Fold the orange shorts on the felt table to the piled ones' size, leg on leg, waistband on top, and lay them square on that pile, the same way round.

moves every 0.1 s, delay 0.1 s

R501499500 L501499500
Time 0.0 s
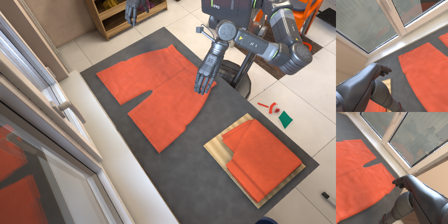C559 R449689501500600500441500419096t515488623i521606624m504606625r487607622l472604602e446676589 L523696398500600500559500581096t515512623i521394624m504394625r487393622l472396602e610677403

B503503500
B512512500
B523524500
B532534500
B538539500
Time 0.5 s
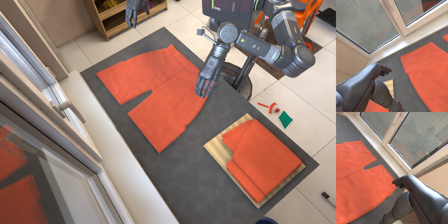C559 R451690490500600500441500419096t515488623i521606624m504606625r487607622l472604602e448677577 L525696387500600500559500581096t515512623i521394624m504394625r487393622l472396602e613677392

B540541500
B536537500
B529530500
B520520500
B508509500
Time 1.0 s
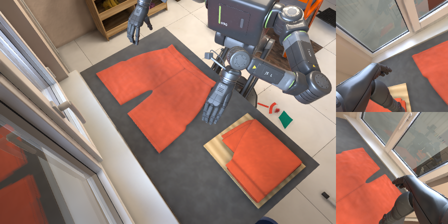C559 R455689464500600501441501419096t515488623i521606624m504606625r487607622l472604602e452676554 L530697361500600501559499581096t515512623i521394624m504394625r487393622l472396602e616677368

hold
hold
hold
R500500498
hold
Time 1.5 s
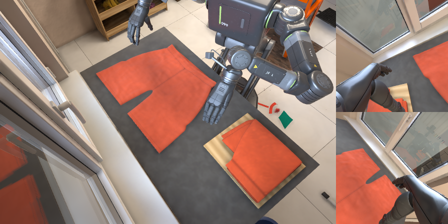C559 R455690465500600500441500419096t515488623i521606624m504606625r487607622l472604602e452676553 L529696362500600500559500581096t515512623i521394624m504394625r487393622l472396602e617677368

hold
hold
hold
hold
hold
